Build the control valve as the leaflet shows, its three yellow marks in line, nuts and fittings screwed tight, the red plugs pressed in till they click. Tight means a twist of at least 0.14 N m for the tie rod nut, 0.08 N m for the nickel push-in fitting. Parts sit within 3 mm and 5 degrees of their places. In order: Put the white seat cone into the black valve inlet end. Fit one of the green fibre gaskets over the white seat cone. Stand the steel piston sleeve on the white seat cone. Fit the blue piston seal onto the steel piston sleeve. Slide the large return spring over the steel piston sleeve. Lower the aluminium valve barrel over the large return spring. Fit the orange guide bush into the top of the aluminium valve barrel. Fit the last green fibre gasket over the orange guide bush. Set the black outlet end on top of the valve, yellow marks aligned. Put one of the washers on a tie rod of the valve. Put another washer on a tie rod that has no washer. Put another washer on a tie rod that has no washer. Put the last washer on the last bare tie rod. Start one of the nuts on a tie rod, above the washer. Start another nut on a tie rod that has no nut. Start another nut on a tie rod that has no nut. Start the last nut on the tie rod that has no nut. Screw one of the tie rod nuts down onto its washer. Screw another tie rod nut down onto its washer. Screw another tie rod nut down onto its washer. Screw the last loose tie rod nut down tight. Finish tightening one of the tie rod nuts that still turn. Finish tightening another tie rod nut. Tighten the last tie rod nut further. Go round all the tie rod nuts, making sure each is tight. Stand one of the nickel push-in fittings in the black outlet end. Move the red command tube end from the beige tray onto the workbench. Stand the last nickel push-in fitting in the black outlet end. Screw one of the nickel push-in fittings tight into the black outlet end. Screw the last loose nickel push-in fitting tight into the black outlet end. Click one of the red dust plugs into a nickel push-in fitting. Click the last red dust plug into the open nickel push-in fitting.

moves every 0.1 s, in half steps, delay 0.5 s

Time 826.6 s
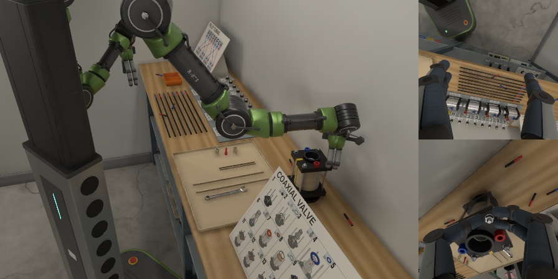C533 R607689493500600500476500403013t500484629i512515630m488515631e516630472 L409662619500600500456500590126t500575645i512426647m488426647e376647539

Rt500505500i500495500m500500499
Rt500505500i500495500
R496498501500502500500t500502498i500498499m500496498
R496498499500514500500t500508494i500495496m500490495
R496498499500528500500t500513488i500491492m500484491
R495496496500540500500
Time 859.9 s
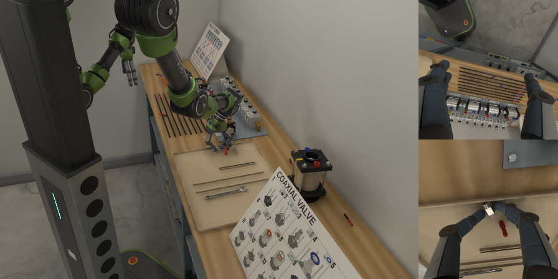C533 R511725570508600495596494529028t500486645i512520649m488541647e483636507 L409662619500600500456500590126t500575645i512426647m488426647e376647539

Rt500508499
Rt500510497
Rt500512495
Rt500513494
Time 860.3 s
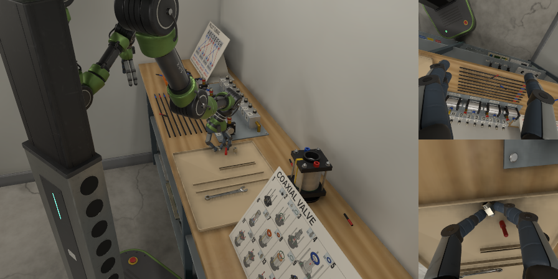C533 R510725569508600495596494529024t500488646i512518648m488541647e483636507 L409662619500600500456500590126t500575645i512426647m488426647e376647539

Rt500512494
hold
Rt500500499
hold
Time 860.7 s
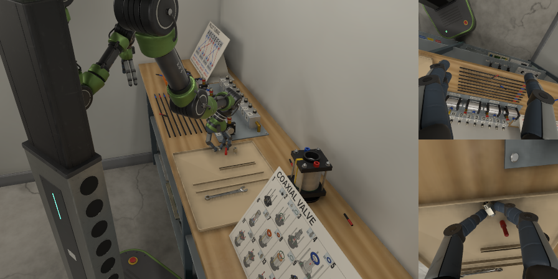C533 R510725569507600495596495529023t500490647i512519649m488541647e483636508 L409662619500600500456500590126t500575645i512426647m488426647e376647539

hold
Rt500503498
Rt500506497
Rt500509496
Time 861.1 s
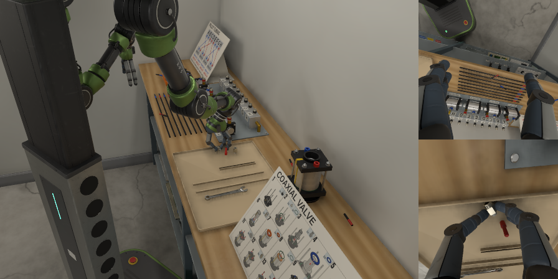C533 R510725569507600495596495529021t500492645i512520649m488541647e483636508 L409662619500600500456500590126t500575645i512426647m488426647e376647539

R499500496t500511496
R499498496t500510497
Rt500509498
hold
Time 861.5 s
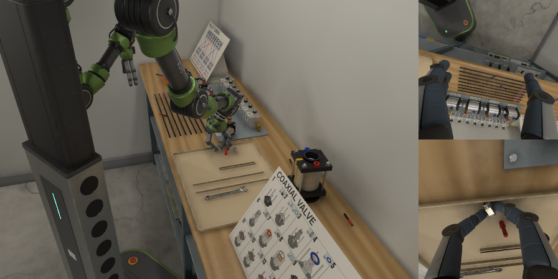C533 R510725570507600495596494529023t500489646i512519649m488541647e484636508 L409662619500600500456500590126t500575645i512426647m488426647e376647539

R501496498t500509498
Rt500509497
R499494497t500509496
R499492497t500508495
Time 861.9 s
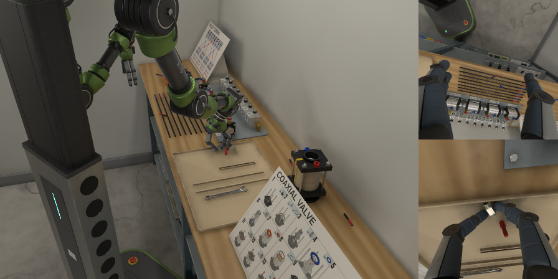C533 R510725569507600495596494529022t500492645i512520649m488541647e483636508 L409662619500600500456500590126t500575645i512426647m488426647e376647539

R499490497t500505496
R499488497
R499486497
R498478499t500496502
R499474497t500494503i500491497
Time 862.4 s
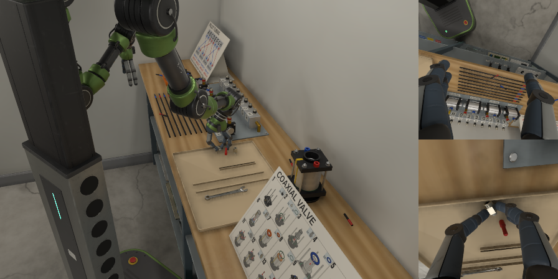C533 R510725569507600495596495529020t500494645i512521649m488541647e483636507 L409662619500600500456500590126t500575645i512426647m488426647e376647539

R499474497t500493504
R501476498i500494498
R501482498t500501500
R500488500t500504498
